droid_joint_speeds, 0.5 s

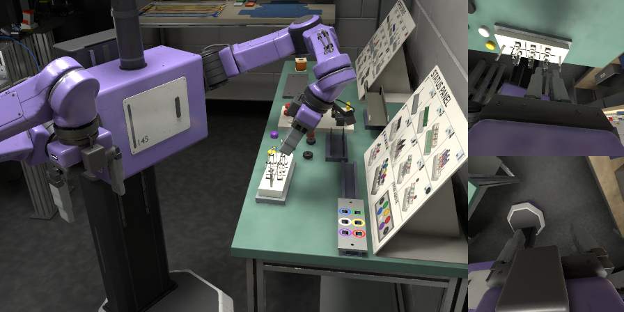R joints 158 79 55 120 -6 -145 100, 361 -340 202, 0 0 -100, 0 -100 0, 94. L joints 116 42 74 96 -4 -117 -60, 430 133 131, -42 -22 -88, 48 -88 0, 19. Torso joints 655. Camera 1029 -677 672, -60 63 -49, 74 67 -4

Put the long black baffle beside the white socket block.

[0.00, 0.00, 0.00, 0.00, 0.00, 0.00, 0.00, 0.00, 0.02, 0.01, 0.01, 0.04, -0.07, 0.02, 0.01, 0.80, 0.000]
